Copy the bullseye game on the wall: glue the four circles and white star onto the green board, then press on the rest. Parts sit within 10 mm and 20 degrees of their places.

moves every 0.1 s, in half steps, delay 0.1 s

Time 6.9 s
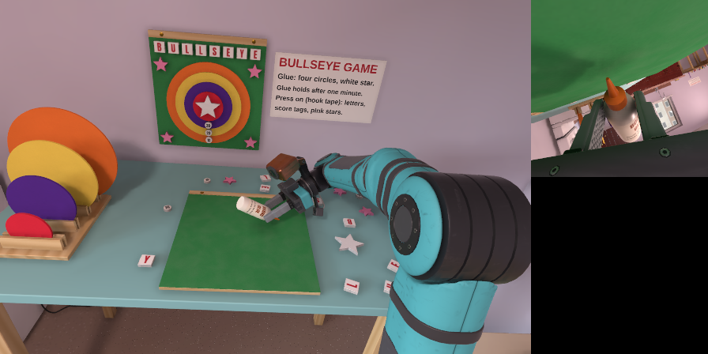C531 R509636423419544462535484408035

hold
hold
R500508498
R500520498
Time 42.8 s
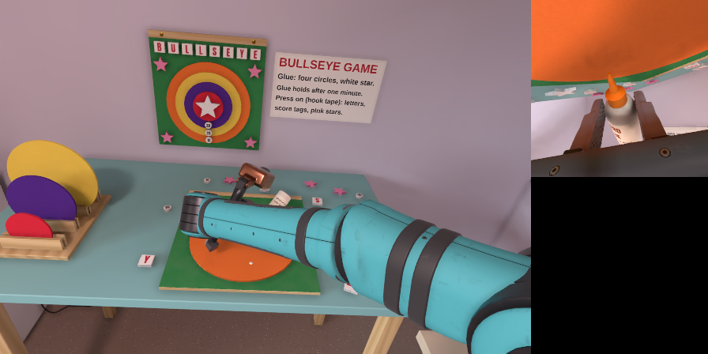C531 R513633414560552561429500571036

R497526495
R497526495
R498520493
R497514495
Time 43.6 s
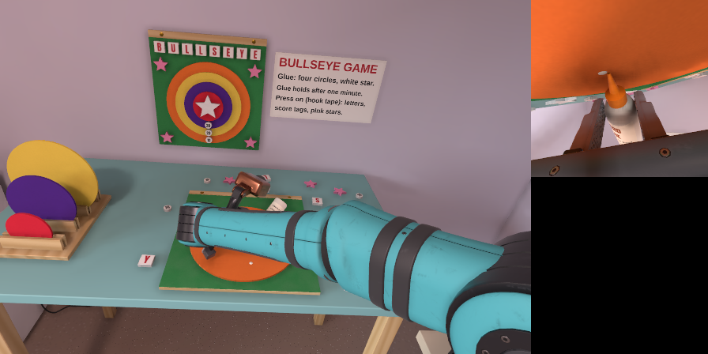C531 R511639414561551561429500570036

R473498528
R473496526
R473498524
R476498523
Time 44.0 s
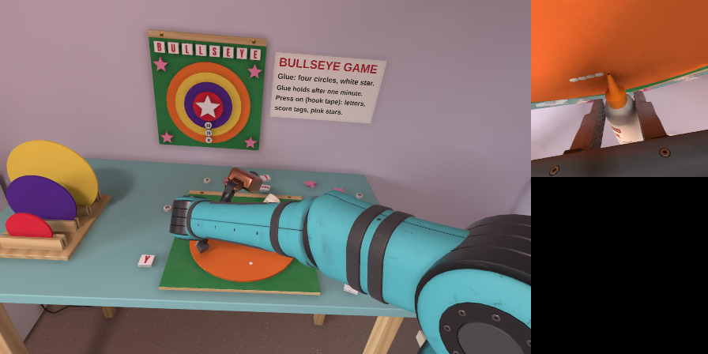C531 R506639419561551561429500571036

R484498515
hold
hold
R500496498
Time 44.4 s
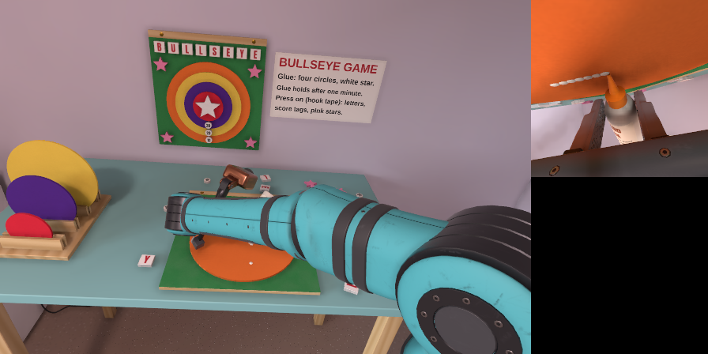C531 R503639422561551561429500571036

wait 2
R502482500
R503468503500504502500
R507458520493518511500
R512460542486536523500
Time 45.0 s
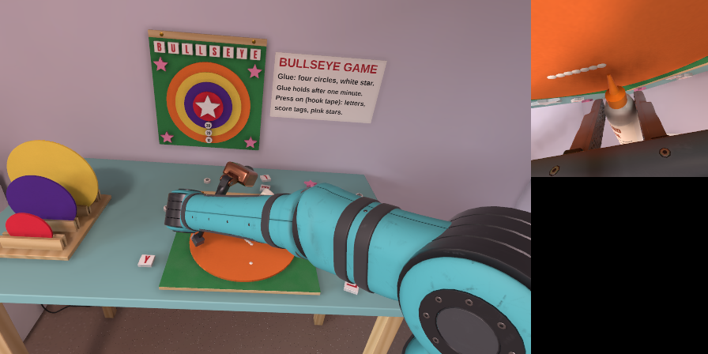C531 R503636422561552560430500571036

R519472573476558538500
R526486597471574551500
R526502613465582559500
R523516619466582566500
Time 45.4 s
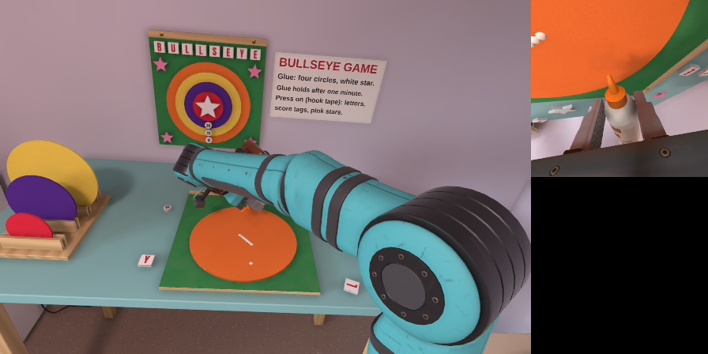C531 R506633434562572531457498590036

R517528607469570560500
R512540587475554552500
R507542555486534534500
R504540528
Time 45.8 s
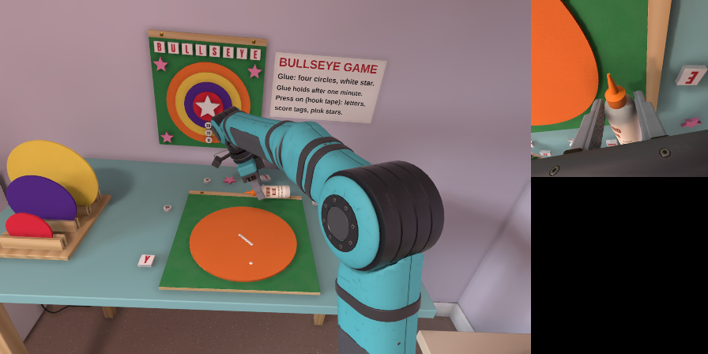C531 R509638452540592496494507600036

R502530509499506506500
R500522500
hold
R500504498
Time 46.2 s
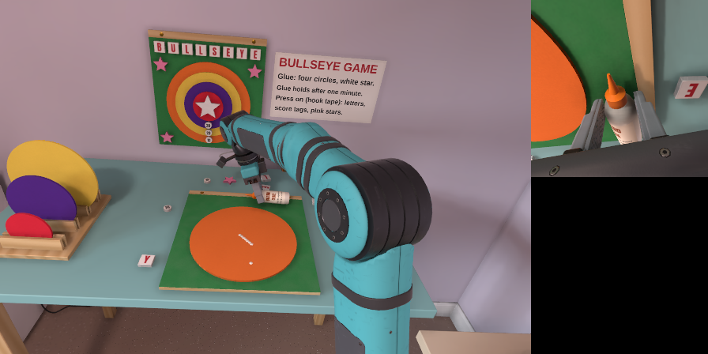C531 R509644454535593492498509600036

hold
hold
R502500499500500502532
hold
hold
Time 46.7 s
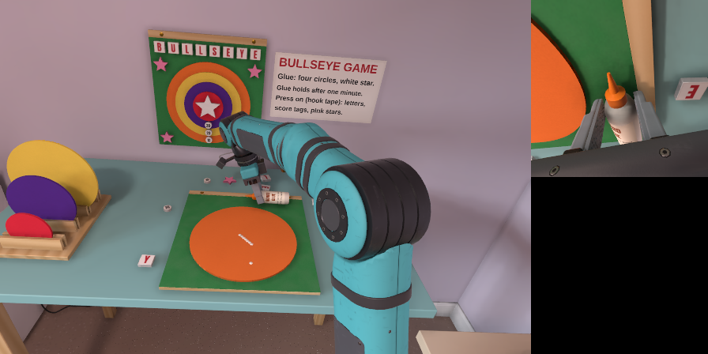C531 R509644454535593492498509600037

hold
R500494498
R500480498
R499462498
